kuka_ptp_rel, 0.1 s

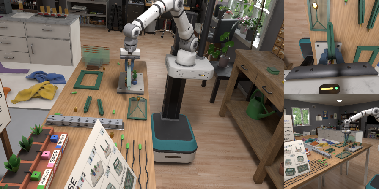R joints 44 37 79 -3 66 -49, 492 -434 193, -5 -1 -100, 11 -99 1, 21. Torso joints 534. Base. Camera 1712 -427 733, -86 6 -50, 2 100 8

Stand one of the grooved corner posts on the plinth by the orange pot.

PTP_REL {A1 -0.76, A2 0.21, A3 -0.12, A4 -3.16, A5 0.73, A6 -4.11}
GRIP(10.4)
